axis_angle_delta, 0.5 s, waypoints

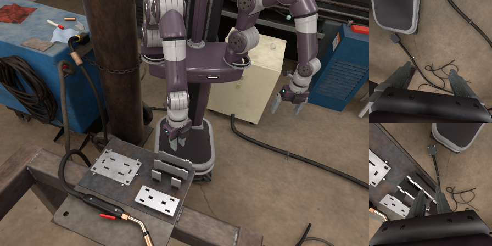R 458 -80 784, 4 6 -100, -61 80 2, 28. L 281 386 823, 0 0 -100, 0 100 0, 94. Base. Camera 1018 -122 1528, -67 7 -74, 2 100 8

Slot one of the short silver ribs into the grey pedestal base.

right position: 8.9 -7.2 0.0; rotation: 0.05 -0.11 0.99 31.8
left position: 0.0 0.0 0.0; rotation: 0.92 -0.36 0.15 0.1
base: 0.0 0.0 0.0
